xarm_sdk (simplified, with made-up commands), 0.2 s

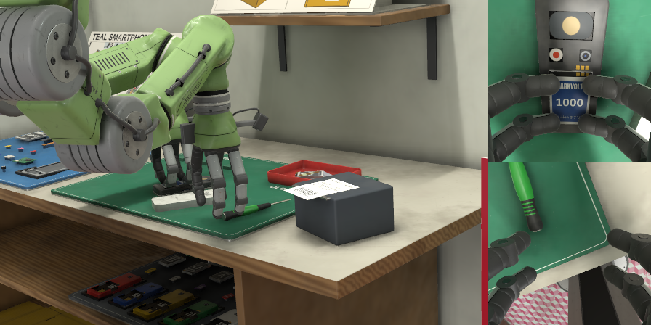R 380 -88 873, 0 0 -100, -41 -91 0, 64, tips 18 -40 146, 18 40 146, -18 40 146, -18 -40 147. L 487 148 841, 0 0 -100, -39 -92 0, 16, tips 18 17 130, 18 -15 130, -18 -15 131, -18 15 131. Base. Camera -476 -1014 1245, 68 69 -24, 70 -71 -7
right.set_servo_cartesian([379.7, -87.9, 872.8, 180.0, 0.1, -24.4])
right.set_gripper_position(434)
right.move_thumb(18.3, -40.3, 146.2)
right.move_index(18.4, 40.1, 146.3)
right.move_middle(-18.4, 39.6, 146.5)
right.move_ring(-18.4, -39.8, 146.7)
left.set_servo_cartesian([486.6, 148.4, 840.9, -179.9, 0.0, -23.2])
left.set_gripper_position(108)
left.move_thumb(18.5, 16.7, 130.3)
left.move_index(18.4, -15.4, 130.2)
left.move_middle(-18.4, -15.4, 130.5)
left.move_ring(-18.4, 15.4, 130.6)
base.move(0.0, 0.0, 0.0)

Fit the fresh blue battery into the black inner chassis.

right.set_servo_cartesian([380.2, -87.8, 872.6, 179.9, 0.1, -24.4])
right.set_gripper_position(436)
right.move_thumb(18.3, -40.4, 146.2)
right.move_index(18.4, 40.2, 146.1)
right.move_middle(-18.4, 39.7, 146.4)
right.move_ring(-18.4, -40.4, 146.3)
left.set_servo_cartesian([486.4, 148.6, 832.9, -179.9, 0.0, -23.3])
left.set_gripper_position(103)
left.move_thumb(18.5, 16.5, 130.5)
left.move_index(18.4, -13.0, 129.2)
left.move_middle(-18.4, -13.0, 129.5)
left.move_ring(-18.4, 12.2, 129.6)
